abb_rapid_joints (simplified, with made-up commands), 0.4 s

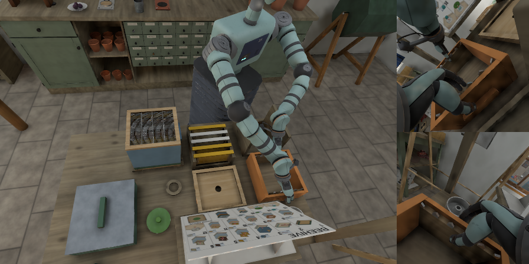R joints 76 39 -97 47 70 -34 97, 702 -273 90, 15 26 -96, 86 -51 -1, 40, tips 12 13 105, 17 65 105, 4 66 106. L joints 83 3 -92 59 60 -53 79, 516 -161 90, 0 0 -100, -86 51 0, 40, tips 13 -13 104, 18 -66 105, 3 -66 105. Torso joints 249. Base. Camera 610 -833 985, -40 41 -82, 63 77 8
T_ROB_R: MoveAbsJ [75.9,39.3,-96.5,46.9,70.5,-34.3,97.1], v10, fine, tool0;
T_ROB_R: g_MoveTo 40.0;
T_ROB_R: Set_thumb [12.4,13.1,104.7];
T_ROB_R: Set_index [17.4,65.5,105.4];
T_ROB_R: Set_middle [3.6,65.8,105.5];
T_ROB_L: MoveAbsJ [82.9,2.7,-91.8,58.6,60.4,-53.1,78.6], v10, fine, tool0;
T_ROB_L: g_MoveTo 40.1;
T_ROB_L: Set_thumb [13.0,-13.3,104.2];
T_ROB_L: Set_index [18.1,-66.0,105.1];
T_ROB_L: Set_middle [3.0,-66.0,105.0];
Set_torso [248.9];
Set_base [0.0,0.0,0.0];

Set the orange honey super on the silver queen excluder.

T_ROB_R: MoveAbsJ [74.2,36.8,-96.1,42.7,70.3,-32.3,95.2], v50, fine, tool0;
T_ROB_R: g_MoveTo 40.2;
T_ROB_R: Set_thumb [12.5,12.8,104.7];
T_ROB_R: Set_index [17.3,65.6,105.4];
T_ROB_L: MoveAbsJ [81.1,1.2,-92.4,55.7,58.6,-51.1,77.7], v40, fine, tool0;
T_ROB_L: Set_thumb [13.1,-13.1,104.2];
T_ROB_L: Set_index [18.4,-65.8,105.3];
T_ROB_L: Set_middle [2.9,-66.1,105.0];
